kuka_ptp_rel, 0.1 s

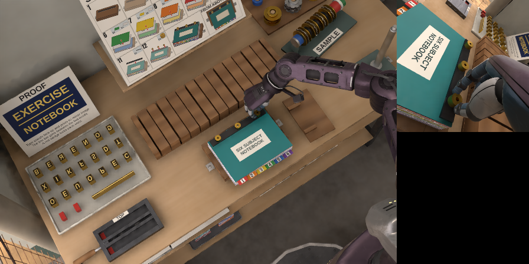R joints 75 43 -91 69 118 -52 -61, 562 -165 88, 0 2 -100, 30 95 2, 2, tips 6 28 104, 19 48 106, 6 38 58, -8 35 52, -18 34 47. Torso joints 689. Base. Camera 140 264 1413, 34 -18 -92, -64 -76 -9

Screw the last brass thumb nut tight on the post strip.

PTP_REL {A1 0.01, A2 0.02, A3 -0.01, A4 0.05, A5 -0.02, A6 0.02, A7 0.03}
GRIP(0.0)
SET_thumb({thumb_x 1.3, thumb_y 0.9, thumb_z -0.9})
